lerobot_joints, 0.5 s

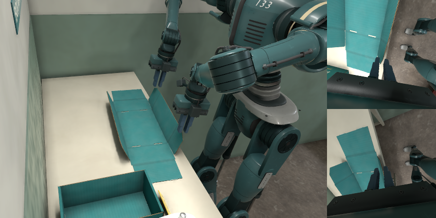R joints 80 78 -123 136 -136 60 -14, 283 -292 97, 19 0 -98, -98 5 -19, 13. L joints 87 16 -122 121 -122 67 22, 307 38 97, 17 -2 -98, -98 7 -17, 13. Torso joints 493. Base. Camera 702 772 694, -33 -78 -54, -93 35 8
{"right_j1.pos": 80.2, "right_j2.pos": 77.9, "right_j3.pos": -123.1, "right_j4.pos": 136.3, "right_j5.pos": -136.4, "right_j6.pos": 60.4, "right_j7.pos": -14.3, "right_grip.pos": 12, "left_j1.pos": 86.6, "left_j2.pos": 15.6, "left_j3.pos": -122.3, "left_j4.pos": 121.3, "left_j5.pos": -122.2, "left_j6.pos": 67.3, "left_j7.pos": 21.8, "left_grip.pos": 12, "t1.pos": 493.4, "forward.pos": 0.0, "left.pos": 0.0, "turn_left.pos": 0.0}

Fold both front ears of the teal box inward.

{"right_j1.pos": 77.7, "right_j2.pos": 74.1, "right_j3.pos": -123.7, "right_j4.pos": 132.7, "right_j5.pos": -139.0, "right_j6.pos": 58.6, "right_j7.pos": -13.6, "right_grip.pos": 12, "left_j1.pos": 84.6, "left_j2.pos": 15.0, "left_j3.pos": -124.3, "left_j4.pos": 118.3, "left_j5.pos": -124.4, "left_j6.pos": 64.8, "left_j7.pos": 18.9, "left_grip.pos": 12, "t1.pos": 493.7, "forward.pos": -0.1, "left.pos": 0.0, "turn_left.pos": 0.0}
